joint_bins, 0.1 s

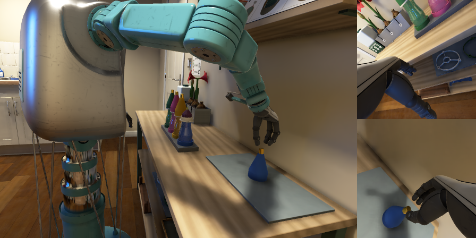R joints 52 84 -67 104 48 -44 55, 468 -484 144, 0 0 -100, 96 -27 0, 28, tips 15 25 124, 21 69 125, 4 68 125. L joints -25 47 -11 128 6 -52 44, 311 302 17, 0 0 -100, -100 0 0, 96, tips 15 12 123, 21 -106 124, 4 -106 125. Torso joints 332. Base. Camera -186 -795 368, 63 74 -24, 77 -64 5

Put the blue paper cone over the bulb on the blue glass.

125 126 127 125 124 131 131 73 128 129 128 128 128 128 128 127 128 128 128 128 128 128 128 128 255 128 128 128 128 128 128 128 128 128 128 128 128 128
